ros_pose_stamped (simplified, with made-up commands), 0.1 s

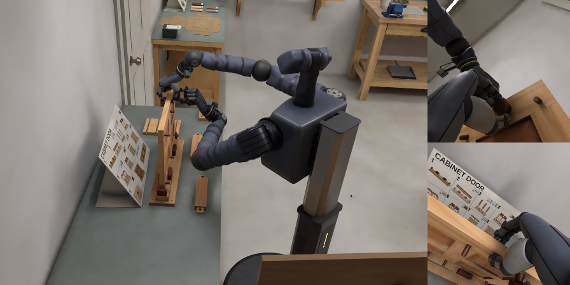R 606 193 359, 0 1 -100, 68 73 0, 18, tips 15 29 124, 24 61 125, 7 61 125, -10 43 56, -22 41 51. L 633 110 346, 69 73 5, 8 0 -100, 17, tips 16 -24 124, 15 -69 126, 6 -43 74, -10 -40 66, -21 -39 60. Base. Camera -714 1173 1268, 59 -57 -56, -67 -74 5
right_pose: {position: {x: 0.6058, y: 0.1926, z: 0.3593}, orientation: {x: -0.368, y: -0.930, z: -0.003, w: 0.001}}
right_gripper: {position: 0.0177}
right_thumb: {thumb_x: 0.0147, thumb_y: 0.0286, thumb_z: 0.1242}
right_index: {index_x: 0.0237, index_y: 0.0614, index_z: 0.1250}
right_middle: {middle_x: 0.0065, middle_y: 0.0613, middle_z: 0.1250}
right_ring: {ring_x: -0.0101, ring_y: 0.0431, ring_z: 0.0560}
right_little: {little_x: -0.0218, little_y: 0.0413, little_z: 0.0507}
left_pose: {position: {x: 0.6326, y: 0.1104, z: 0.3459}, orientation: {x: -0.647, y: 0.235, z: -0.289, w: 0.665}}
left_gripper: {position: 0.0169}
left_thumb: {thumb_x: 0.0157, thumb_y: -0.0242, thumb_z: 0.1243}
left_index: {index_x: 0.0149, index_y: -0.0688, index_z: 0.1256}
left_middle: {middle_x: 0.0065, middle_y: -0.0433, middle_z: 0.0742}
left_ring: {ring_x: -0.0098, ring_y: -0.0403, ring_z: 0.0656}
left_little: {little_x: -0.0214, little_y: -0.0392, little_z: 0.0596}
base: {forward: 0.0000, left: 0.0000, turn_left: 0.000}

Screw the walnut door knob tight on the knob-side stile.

right_pose: {position: {x: 0.6060, y: 0.1926, z: 0.3594}, orientation: {x: -0.368, y: -0.930, z: -0.003, w: 0.001}}
right_gripper: {position: 0.0031}
right_thumb: {thumb_x: 0.0139, thumb_y: 0.0395, thumb_z: 0.1212}
right_index: {index_x: 0.0229, index_y: 0.0563, index_z: 0.1234}
right_middle: {middle_x: 0.0063, middle_y: 0.0570, middle_z: 0.1236}
right_ring: {ring_x: -0.0104, ring_y: 0.0425, ring_z: 0.0562}
right_little: {little_x: -0.0214, little_y: 0.0413, little_z: 0.0507}
left_pose: {position: {x: 0.6327, y: 0.1103, z: 0.3458}, orientation: {x: -0.586, y: 0.351, z: -0.156, w: 0.713}}
left_gripper: {position: 0.0003}
left_thumb: {thumb_x: 0.0157, thumb_y: -0.0352, thumb_z: 0.1213}
left_index: {index_x: 0.0169, index_y: -0.0578, index_z: 0.1226}
left_middle: {middle_x: 0.0065, middle_y: -0.0433, middle_z: 0.0713}
left_ring: {ring_x: -0.0098, ring_y: -0.0403, ring_z: 0.0627}
left_little: {little_x: -0.0204, little_y: -0.0392, little_z: 0.0566}
